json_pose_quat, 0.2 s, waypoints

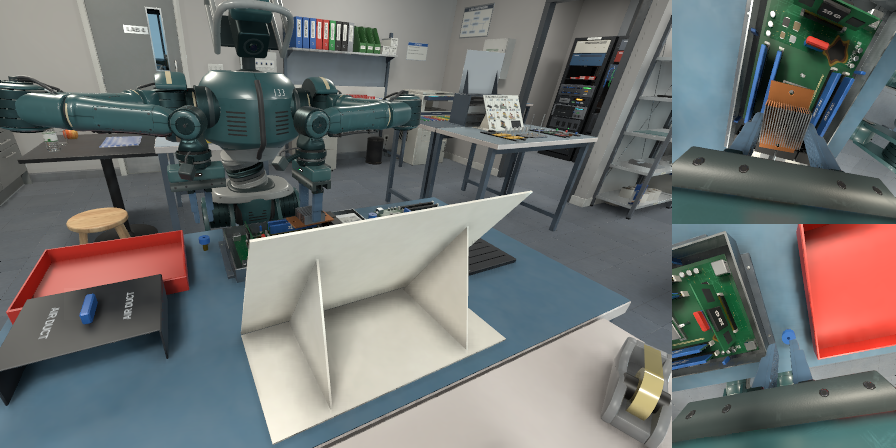R 341 -190 93, 0 1 -100, 0 -100 -1, 17. L 409 46 99, 0 0 -100, -100 -9 0, 56. Base. Camera 1068 -214 419, -80 40 -44, 43 90 5
{"right": {"position": [0.341, -0.190, 0.093], "rotation": [0.003, -1.000, 0.001, 0.001], "gripper": 0.017}, "left": {"position": [0.409, 0.046, 0.099], "rotation": [0.001, 0.739, -0.674, 0.000], "gripper": 0.056}, "base": [0.000, 0.000, 0.000]}

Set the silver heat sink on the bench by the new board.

{"right": {"position": [0.376, -0.112, 0.109]}, "left": {"position": [0.436, 0.095, 0.103], "rotation": [0.002, 0.833, -0.553, 0.000], "gripper": 0.048}, "base": [0.000, -0.001, 0.000]}
